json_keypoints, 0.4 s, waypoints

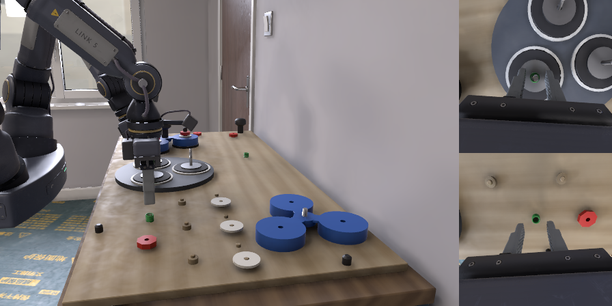R 425 -334 74, 0 0 -100, 5 -100 0, 37. L 427 18 58, 42 -11 -90, -26 -97 0, 32. Base. Camera 448 -1061 358, 18 95 -27, 98 -19 0
{"right": {"points": [425.6, -334.2, 194.4, 424.1, -305.3, 74.4, 426.8, -362.6, 74.3]}, "left": {"points": [376.5, 31.4, 165.8, 419.8, -7.2, 57.6, 433.3, 43.2, 57.6]}, "base": [0.0, 0.0, 0.000]}

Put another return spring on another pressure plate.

{"right": {"points": [424.2, -335.2, 158.1, 422.7, -306.2, 38.2, 425.4, -363.6, 38.0]}, "left": {"points": [376.5, 31.4, 165.9, 419.8, -7.1, 57.7, 433.4, 43.2, 57.7]}}
